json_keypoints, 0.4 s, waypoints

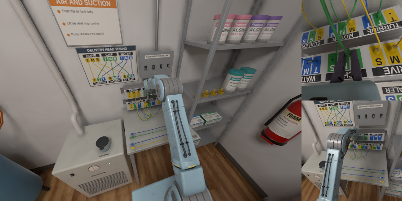R 764 -27 223, 51 -2 -86, 3 100 0, 13. Camera 24 160 735, 77 -23 -59, -29 -96 0
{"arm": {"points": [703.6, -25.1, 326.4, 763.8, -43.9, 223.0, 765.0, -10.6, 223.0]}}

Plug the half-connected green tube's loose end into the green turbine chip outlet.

{"arm": {"points": [729.8, -22.7, 316.1, 793.0, -32.3, 214.0, 793.0, -12.3, 214.1]}}
